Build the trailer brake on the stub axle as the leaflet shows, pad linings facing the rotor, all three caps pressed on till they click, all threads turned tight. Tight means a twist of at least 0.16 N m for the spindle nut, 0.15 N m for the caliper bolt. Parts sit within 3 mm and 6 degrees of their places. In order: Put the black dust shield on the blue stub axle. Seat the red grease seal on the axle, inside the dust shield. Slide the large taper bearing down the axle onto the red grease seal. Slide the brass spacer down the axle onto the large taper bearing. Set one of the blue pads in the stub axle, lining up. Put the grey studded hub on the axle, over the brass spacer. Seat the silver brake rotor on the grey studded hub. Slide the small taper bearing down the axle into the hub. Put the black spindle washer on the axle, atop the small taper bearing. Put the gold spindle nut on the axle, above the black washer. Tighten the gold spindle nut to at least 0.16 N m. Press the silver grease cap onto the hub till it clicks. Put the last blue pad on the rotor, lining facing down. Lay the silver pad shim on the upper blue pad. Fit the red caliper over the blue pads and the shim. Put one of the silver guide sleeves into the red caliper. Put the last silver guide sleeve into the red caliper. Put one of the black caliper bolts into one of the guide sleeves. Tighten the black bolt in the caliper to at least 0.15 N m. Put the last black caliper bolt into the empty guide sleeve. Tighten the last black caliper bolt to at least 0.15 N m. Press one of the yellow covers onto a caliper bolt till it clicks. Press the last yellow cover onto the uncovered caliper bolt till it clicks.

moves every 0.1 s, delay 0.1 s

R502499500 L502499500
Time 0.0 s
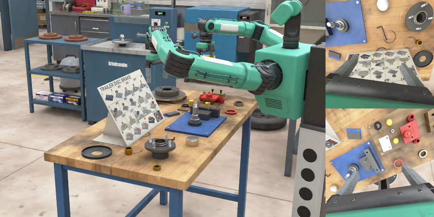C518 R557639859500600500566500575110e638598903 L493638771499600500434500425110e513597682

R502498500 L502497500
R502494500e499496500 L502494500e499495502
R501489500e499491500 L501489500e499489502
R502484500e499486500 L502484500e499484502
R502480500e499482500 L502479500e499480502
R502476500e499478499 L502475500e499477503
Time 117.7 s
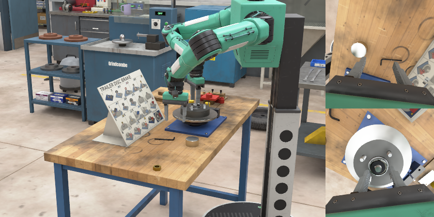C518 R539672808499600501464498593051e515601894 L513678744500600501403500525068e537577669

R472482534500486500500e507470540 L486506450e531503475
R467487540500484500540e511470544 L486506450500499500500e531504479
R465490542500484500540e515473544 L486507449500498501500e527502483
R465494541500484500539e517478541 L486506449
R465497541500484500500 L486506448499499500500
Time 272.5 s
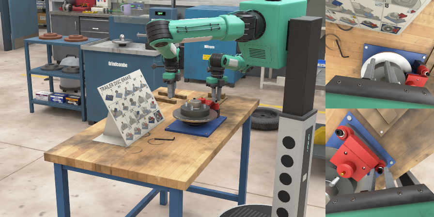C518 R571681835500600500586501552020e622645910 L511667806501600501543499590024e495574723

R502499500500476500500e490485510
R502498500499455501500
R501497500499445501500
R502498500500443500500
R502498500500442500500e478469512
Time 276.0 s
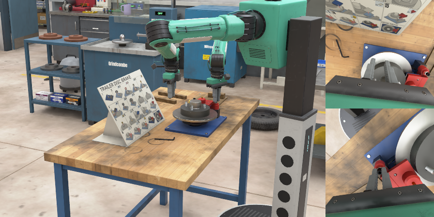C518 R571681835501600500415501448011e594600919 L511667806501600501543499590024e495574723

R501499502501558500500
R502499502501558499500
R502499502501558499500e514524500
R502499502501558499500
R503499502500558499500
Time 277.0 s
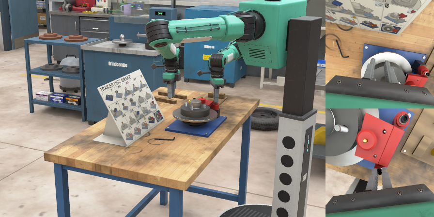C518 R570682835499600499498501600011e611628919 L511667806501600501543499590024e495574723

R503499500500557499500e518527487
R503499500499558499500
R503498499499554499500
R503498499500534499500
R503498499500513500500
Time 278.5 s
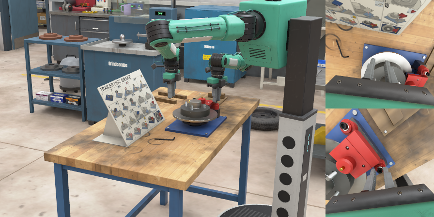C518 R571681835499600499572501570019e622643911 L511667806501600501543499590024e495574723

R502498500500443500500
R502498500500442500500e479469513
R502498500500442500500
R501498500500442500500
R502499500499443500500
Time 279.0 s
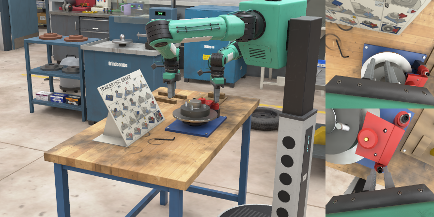C518 R571681835501600500476501597019e611627918 L511667806501600501543499590024e495574723

R502499501499442500500e483471506
R502499501500442501500
R501499500500442501500
R501499500500442500500
R501499500500442500500
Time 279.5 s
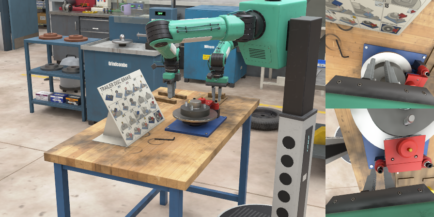C518 R571681835501600500404501528019e602613921 L511667806501600501543499590024e495574723

R501499500500443500500e485472499
R502499501500443500500
R501499501499443500500
R501500500499442501500
R501500500500442501500
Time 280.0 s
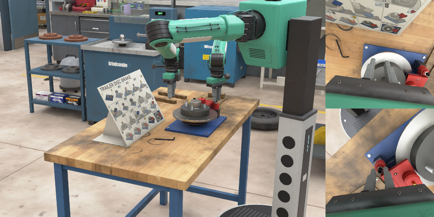C518 R571681835501600501428501431019e594599919 L511667806501600501543499590024e495574723

R502501500500443500500
R501501500500446500500e489476494
R501500500499466500500
R502499500500486500500
R502499501500498500500
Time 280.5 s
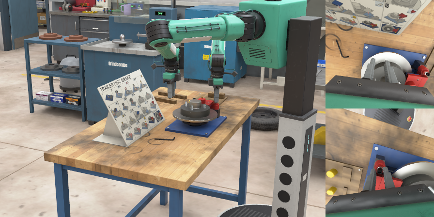C518 R571681835500600501502501400019e588588916 L511667806501600501543499590024e495574723

R501499500500500501481
hold
R501500501500501500500
hold
R501500501500504500500
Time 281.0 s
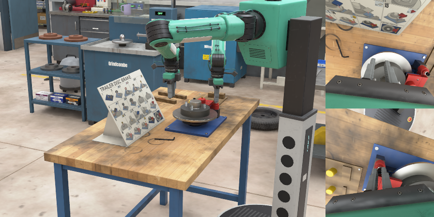C518 R571681835500600501502501400011e588588916 L511667806501600501543499590024e495574723

R501500501500523500500
R501500501500544500500
R501500501500555500500
R501500501500558500500
R501500501500559499500e512523505
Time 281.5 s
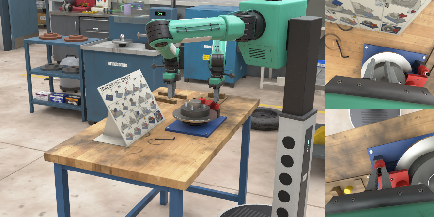C518 R571681835500600501443501418011e592595918 L511667806501600501543499590024e495574723

R501500501501558499500
R501500501501557499500
R501500502500558500500
R501500502500558500500
R501500502500557499500
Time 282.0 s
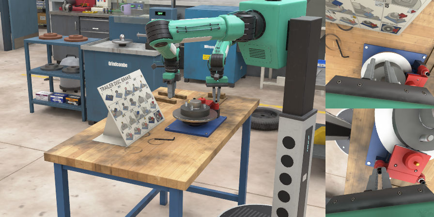C518 R571681835501600500400501509011e599608921 L511667806501600501543499590024e495574723

R501500502501557499500
R501499502501558499500
R501499502500558499500e516525497
R501499502500558500500
R502499502500558500500
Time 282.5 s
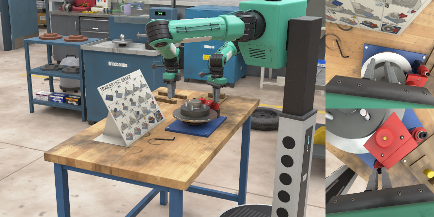C518 R571681835501600499457501590011e608622920 L511667806501600501543499590024e495574723

R502499502500558499500
R502499502500558499500e518527490
R502499501500558499500
R502499501500558500500
R502499501500554500500e518525484
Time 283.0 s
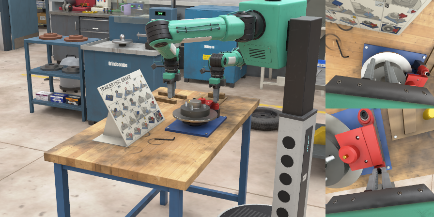C518 R571681835500600499557501582011e618637915 L511667806501600501543499590024e495574723

R502499501500535500500
hold
hold
hold
R502499501500500500510
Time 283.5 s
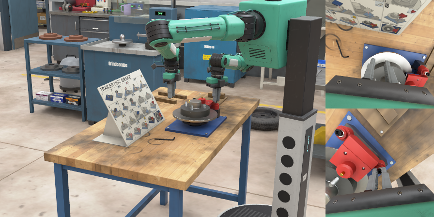C518 R571681835499600499585502552011e623644911 L511667806501600501543499590024e495574724

R502499501500500500509
hold
R501499499500499500500
R501499499500487500500
R501498499500465500500
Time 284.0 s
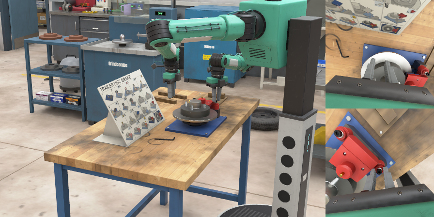C518 R571681835499600499585501553020e623644911 L511667806501600501543499590024e495574724

R501498500500449501500
R501497500500443501500e477469516
R502498500500442500500
R502498500500442500500
R501499500500442500500
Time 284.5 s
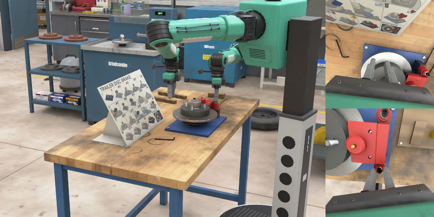C518 R571681835500600499507501600020e614632917 L511667806501600501543499590024e495574723

R501499500500443500500e481470507
R502499500500443500500
R502499500500443500500
R502499500499442500500
R501499500499442501500
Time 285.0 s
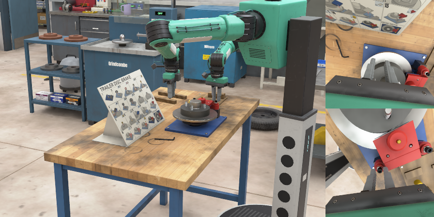C518 R571681835501600500417501556020e604617920 L511667806501600501543499590024e495574723

R502499500500443501500e484471500
R502499500500442501500
R501499500500442500500
R501500500500442500500
R501500500500442500500
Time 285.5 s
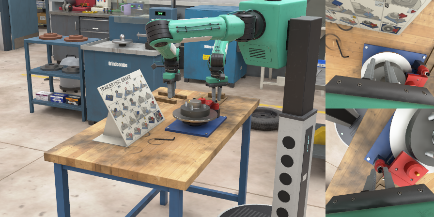C518 R571681835501600501410501456020e596603920 L511667806501600501543499590024e495574723

R501500500500442500500
R501501500499443500500
R502501500499443500500
R502500501500455501500e491481494
R501499500500477501500
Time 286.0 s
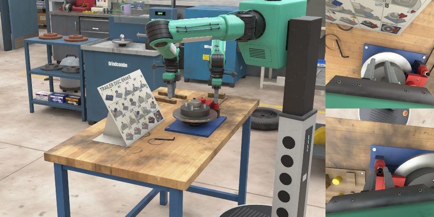C518 R571681835500600501491501400020e590591917 L511667806501600501543499590024e495574723

hold
hold
R502500500500501500481
hold
hold
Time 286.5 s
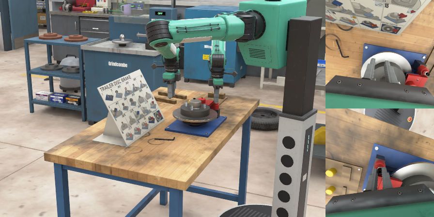C518 R571681835500600501503501400011e588588916 L511667806501600501543499590024e495574723

hold
R502500501500512500500
R501500501500535500500
R501500501500551500500
R501500501500557500500
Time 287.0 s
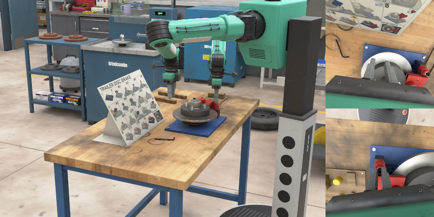C518 R571681835500600501471501404011e590591917 L511667806501600501543499590024e495574723

R501500501500558499500e511521505
R501500501500558499500
R501500502501558499500
R501500502501558500500
R501500502500558500500
